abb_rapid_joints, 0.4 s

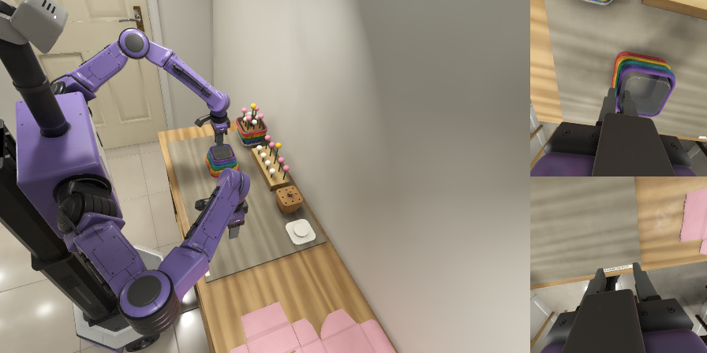R joints 132 76 51 124 -49 -104 83, 412 -312 191, 0 0 -100, -11 -99 0, 50. L joints 124 12 28 84 -22 -61 44, 566 151 116, 1 0 -100, -11 -99 0, 14. Torso joints 755. Base. Camera 184 -753 989, 40 54 -74, 87 -48 12
T_ROB_R: MoveAbsJ [131.5,76.4,50.9,123.7,-48.9,-104.4,83.1], vmax, fine, tool0;
T_ROB_R: g_MoveTo 49.7;
T_ROB_L: MoveAbsJ [124.2,11.7,28.4,83.7,-22.4,-60.8,44.0], vmax, fine, tool0;
T_ROB_L: g_MoveTo 14.1;
Set_torso [754.9];
Set_base [0.0,0.0,0.0];

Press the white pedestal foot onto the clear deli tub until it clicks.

T_ROB_R: MoveAbsJ [130.8,75.5,50.9,122.6,-49.3,-103.3,82.2], vmax, fine, tool0;
T_ROB_R: g_MoveTo 73.7;
T_ROB_L: MoveAbsJ [124.8,12.0,28.5,83.9,-22.1,-61.4,44.0], vmax, fine, tool0;
